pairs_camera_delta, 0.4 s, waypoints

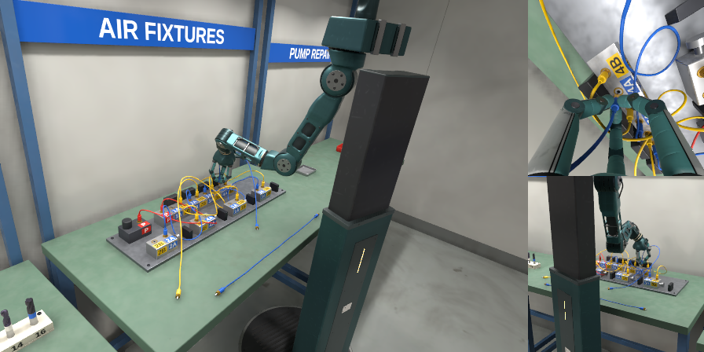R -197 15 1452, -25 84 49, -16 46 -87, 6, tips 0 -12 151, 10 6 151, -10 6 150. Base. Camera 730, 12 -90 -41

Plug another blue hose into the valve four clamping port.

position x=-1 y=+6 z=+3 rotation rx=-0.3 ry=+1.8 rz=+0.4 grip=+7 thumb thumb_x=+0 thumb_y=+21 thumb_z=-13 index index_x=-26 index_y=-15 index_z=-20 middle middle_x=+24 middle_y=-14 middle_z=-19 | base forward=+0 left=+0 turn_left=+0.0
